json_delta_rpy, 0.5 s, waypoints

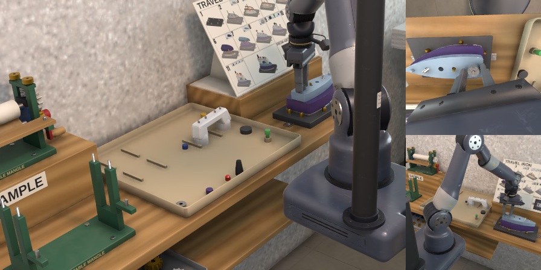R 422 -227 103, 0 0 -100, -34 94 0, 33. Base. Camera -758 1189 850, 68 -59 -44, -68 -73 -8

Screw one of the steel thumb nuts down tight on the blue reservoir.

{"arm": {"position": {"x": -0.1, "y": 0.0, "z": 0.4}, "rotation": {"roll": 0.0, "pitch": 0.1, "yaw": 65.7}}}
